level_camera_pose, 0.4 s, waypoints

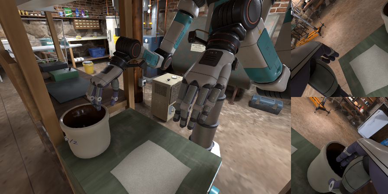R -137 247 405, -11 99 -13, -63 -17 -76, 42, tips 15 19 122, 21 78 123, 4 75 123, -12 77 120, -28 79 107. L 111 174 271, 0 100 0, 67 0 74, 93, tips 15 10 122, 21 -103 119, 4 -105 123, -13 -106 119, -28 -101 98. Camera 396, 1 47 88, 100 -1 0
R466562351489599487437483424042t500500500i500500500m500500500r500500500l500500500 L528544318500600500567500574093t500500500i500500500m500500500r500500500l500500500

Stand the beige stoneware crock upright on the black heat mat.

R466571351489599487437483424027t501510498i500487499m500492499r500494500l500495501
